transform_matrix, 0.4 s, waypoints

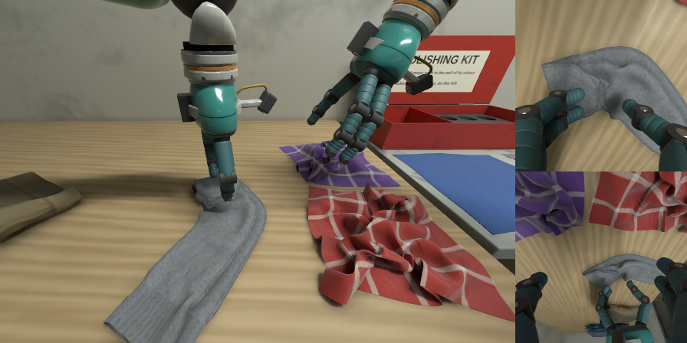R 484 -110 948, -1 48 -88, -100 0 1, 125, tips 0 -72 146, 12 71 146, -12 71 147. L 444 57 882, 5 3 -100, -95 -32 -6, 43, tips 0 33 145, 12 -27 146, -12 -27 146. Base. Head 0 33. Camera 197 0 1055, 84 0 -54, 0 -100 0
right matrix: -0.003 -1.000 -0.007 0.484 -0.880 -0.001 0.475 -0.110 -0.475 0.008 -0.880 0.948; gripper: 0.125; thumb: 0.000 -0.072 0.146; index: 0.012 0.071 0.146; middle: -0.012 0.071 0.147
left matrix: 0.319 -0.946 0.051 0.444 -0.948 -0.318 0.027 0.057 -0.009 -0.057 -0.998 0.882; gripper: 0.043; thumb: 0.000 0.033 0.145; index: 0.012 -0.027 0.146; middle: -0.012 -0.027 0.146
base: 0.000 0.000 0.000
head: 0.000 0.576

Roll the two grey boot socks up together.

right thumb: 0.000 -0.072 0.145; index: 0.012 0.071 0.147; middle: -0.012 0.070 0.147
left matrix: 0.397 -0.905 0.154 0.446 -0.918 -0.390 0.075 0.061 -0.008 -0.171 -0.985 0.880; gripper: 0.039; thumb: 0.000 0.030 0.145
